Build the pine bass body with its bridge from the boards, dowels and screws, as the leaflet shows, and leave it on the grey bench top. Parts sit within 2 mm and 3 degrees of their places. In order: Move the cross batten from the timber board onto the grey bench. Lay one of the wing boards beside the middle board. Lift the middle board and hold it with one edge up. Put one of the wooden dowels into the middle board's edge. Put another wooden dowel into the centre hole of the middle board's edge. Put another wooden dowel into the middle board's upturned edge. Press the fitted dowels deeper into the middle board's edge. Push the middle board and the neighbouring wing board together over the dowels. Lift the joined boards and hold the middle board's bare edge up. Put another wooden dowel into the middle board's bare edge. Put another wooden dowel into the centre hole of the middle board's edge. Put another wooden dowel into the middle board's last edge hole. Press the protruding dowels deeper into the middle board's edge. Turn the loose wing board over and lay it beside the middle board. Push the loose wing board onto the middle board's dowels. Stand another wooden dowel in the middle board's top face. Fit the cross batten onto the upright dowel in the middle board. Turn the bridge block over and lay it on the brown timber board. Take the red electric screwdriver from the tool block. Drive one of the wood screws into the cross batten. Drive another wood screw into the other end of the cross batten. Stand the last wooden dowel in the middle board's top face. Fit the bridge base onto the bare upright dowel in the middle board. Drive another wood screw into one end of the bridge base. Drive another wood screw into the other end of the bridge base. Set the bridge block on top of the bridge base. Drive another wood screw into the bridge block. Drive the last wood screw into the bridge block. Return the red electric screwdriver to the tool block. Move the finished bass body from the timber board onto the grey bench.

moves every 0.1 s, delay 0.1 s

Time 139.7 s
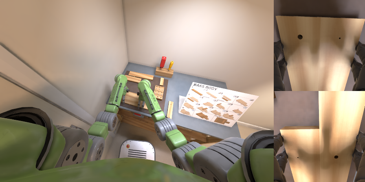C556 R511692349500600501471501404121t518432647i518569646m482569646r482432647e537629275 L468692362500600500529500596121t519569647i518432647m482432647r482568647e456629285

hold
hold
hold
Rt500530503i500459503m500459503 Lt500471503i500546502m500546502r500449501
hold
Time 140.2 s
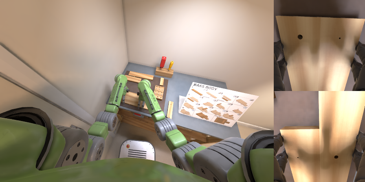C556 R511692349500600501471501404121t518432647i518569646m482569646r482432647e537629275 L468692362500600500529500596121t519569647i518432647m482432647r482568647e456629285

hold
R500500499500500500500
hold
hold
hold
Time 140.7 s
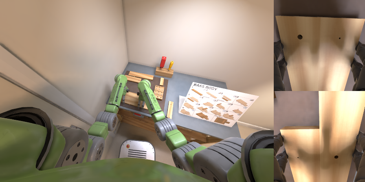C556 R511692349500600501471501404121t518432647i518569646m482569646r482432647e537629275 L468692362500600500529500596121t519568647i518432647m482432647r482568647e456629285

Rt500520504i500473504m500473504r500531504 Lt500481504i500530504m500530504r500467504
Rt500505501i500494502m500494502r500507502 Lt500496501i500507502m500507502r500492502
Rt500499500i500501500m500501500r500499500 Lt500501500i500499500m500499500r500501500
Rt500498500m500501500r500499500 Lt500501500i500499500m500499500r500501500
Ri500501501m500501501r500498501 Lt500501501i500499501m500499501r500502501
